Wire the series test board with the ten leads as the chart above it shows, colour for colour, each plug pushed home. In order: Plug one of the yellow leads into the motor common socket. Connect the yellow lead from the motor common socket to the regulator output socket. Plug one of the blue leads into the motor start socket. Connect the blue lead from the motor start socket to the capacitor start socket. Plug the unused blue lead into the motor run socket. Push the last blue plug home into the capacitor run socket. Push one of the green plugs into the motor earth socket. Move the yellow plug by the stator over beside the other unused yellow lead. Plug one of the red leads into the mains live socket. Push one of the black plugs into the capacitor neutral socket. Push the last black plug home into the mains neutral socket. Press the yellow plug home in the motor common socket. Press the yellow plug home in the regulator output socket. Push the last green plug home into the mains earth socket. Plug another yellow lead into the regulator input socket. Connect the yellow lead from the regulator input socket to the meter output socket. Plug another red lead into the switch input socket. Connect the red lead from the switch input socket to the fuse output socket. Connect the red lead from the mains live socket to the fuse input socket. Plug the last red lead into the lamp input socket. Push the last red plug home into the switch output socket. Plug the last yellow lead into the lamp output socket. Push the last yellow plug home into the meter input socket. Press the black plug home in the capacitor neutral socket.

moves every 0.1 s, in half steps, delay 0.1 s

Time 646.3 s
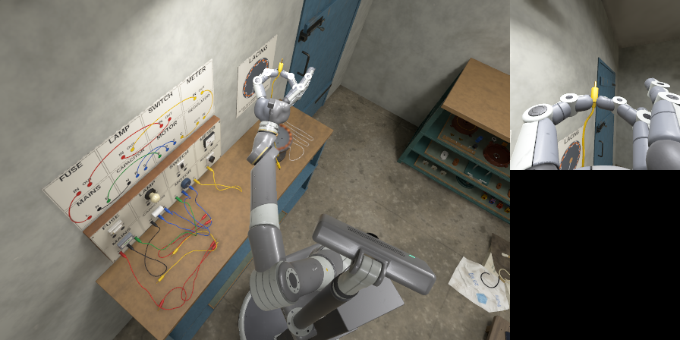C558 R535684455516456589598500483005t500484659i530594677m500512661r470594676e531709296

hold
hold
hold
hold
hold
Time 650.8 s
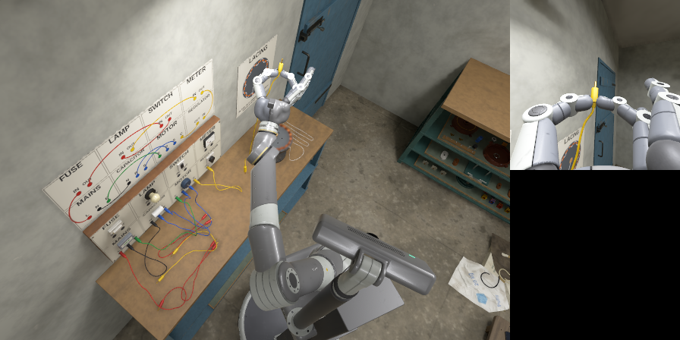C558 R535684455516456589598500483005t500484659i530594677m500512661r470594676e531709296

hold
hold
hold
hold
hold
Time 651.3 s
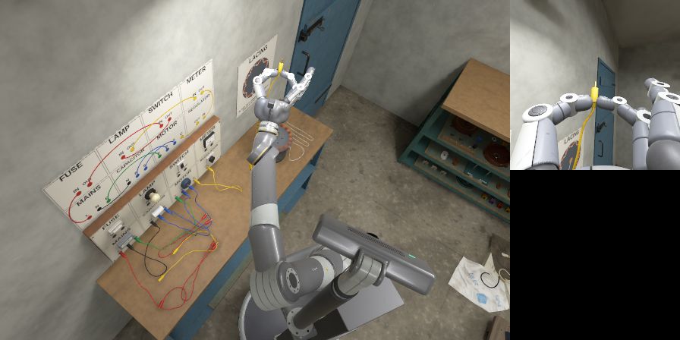C558 R535684455516456589598500483005t500484659i530594677m500512661r470594676e531709296

hold
hold
hold
hold
hold
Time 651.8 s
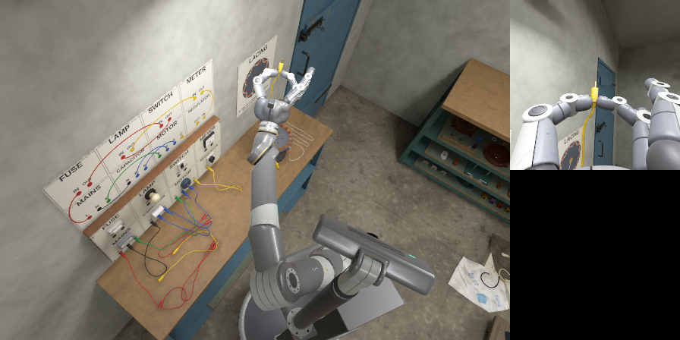C558 R535684455516456589598500483005t500484659i530594677m500512661r470594676e531709296

hold
hold
hold
hold
hold
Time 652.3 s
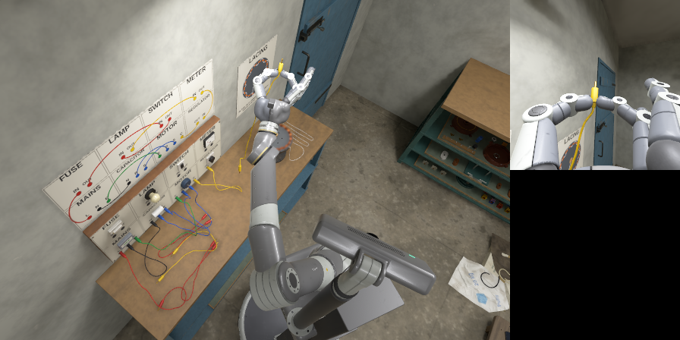C558 R535684455516456589598500483005t500484659i530594677m500512661r470594676e531709296

hold
hold
hold
hold
hold
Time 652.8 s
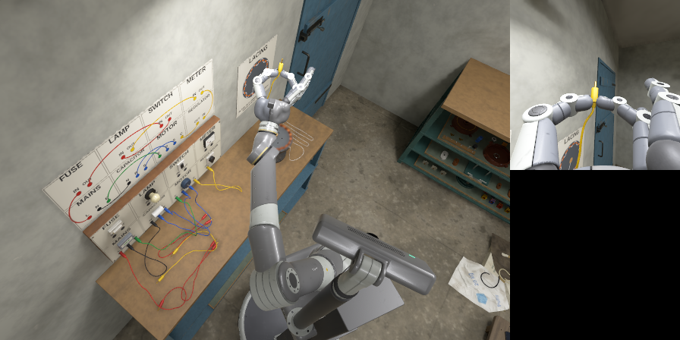C558 R535684455516456589598500483005t500484659i530594677m500512661r470594676e531709296

hold
hold
hold
hold
hold
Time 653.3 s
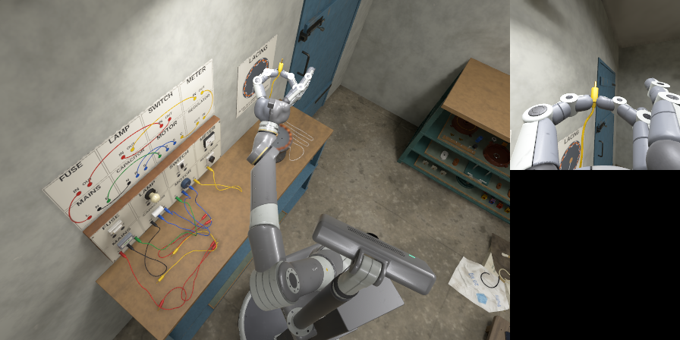C558 R535684455516456589598500483005t500484659i530594677m500512661r470594676e531709296

hold
hold
hold
hold
hold
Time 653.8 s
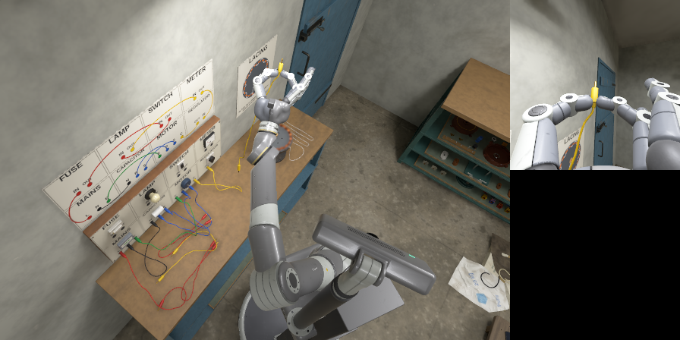C558 R535684455516456589598500483005t500484659i530594677m500512661r470594676e531709296

hold
hold
hold
hold
hold
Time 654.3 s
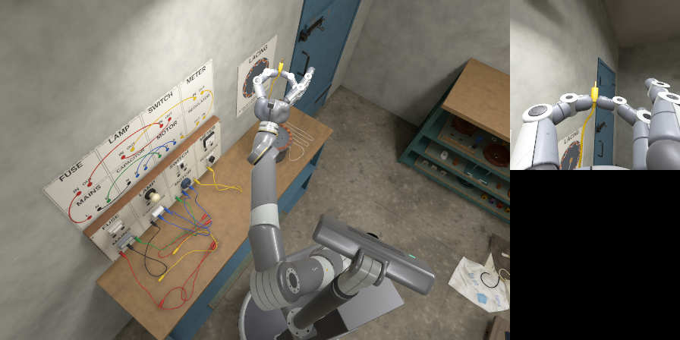C558 R535684455516456589598500483005t500484659i530594677m500512661r470594676e531709296

hold
hold
hold
hold
hold
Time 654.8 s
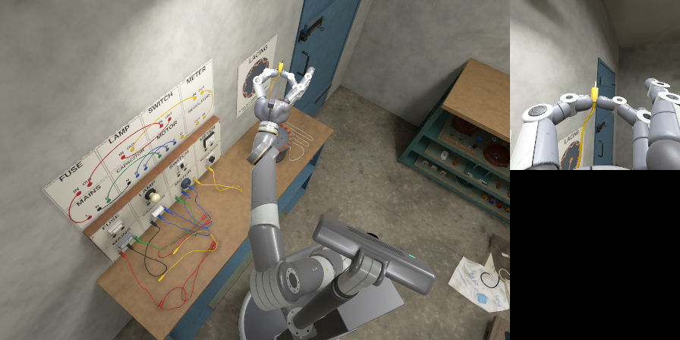C558 R535684455516456589598500483005t500484659i530594677m500512661r470594676e531709296

hold
hold
hold
hold
hold
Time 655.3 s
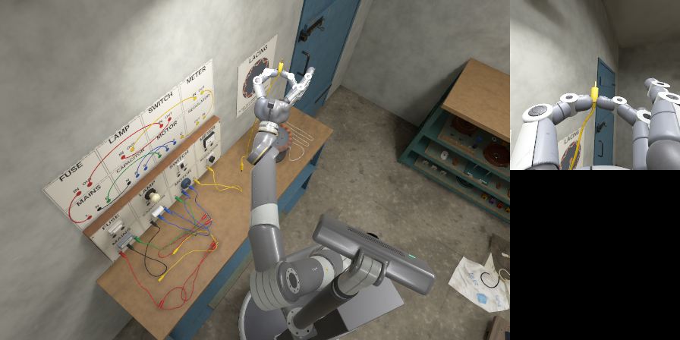C558 R535684455516456589598500483005t500484659i530594677m500512661r470594676e531709296

hold
hold
hold
hold
hold
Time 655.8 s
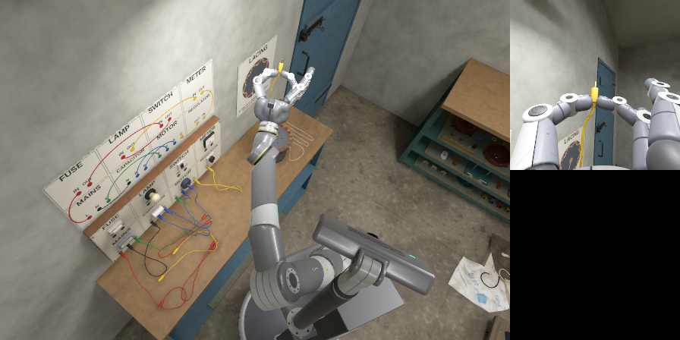C558 R535684455516456589598500483005t500484659i530594677m500512661r470594676e531709296

hold
hold
hold
hold
hold
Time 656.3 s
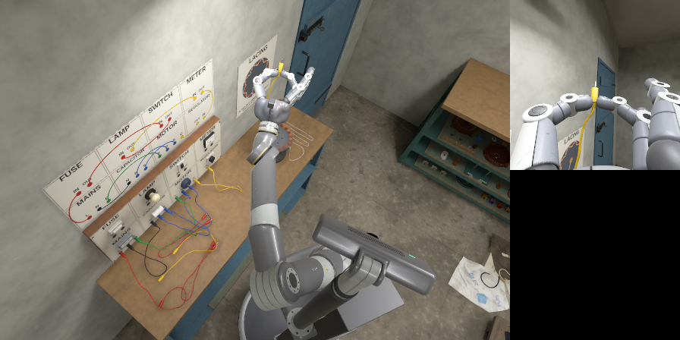C558 R535684455516456589598500483005t500484659i530594677m500512661r470594676e531709296

hold
hold
hold
R499506498e490510497
R499516496e477522496
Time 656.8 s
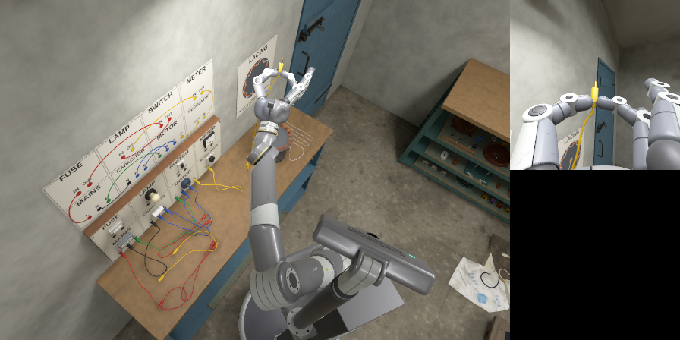C558 R535684455516456589598500483005t500484659i530594677m500512661r470594676e531709296

R494528496500502500500e464534495
R491538493e465538494
R487544490500504500500e468538491
R484546487500504500500
R480550482500504500500
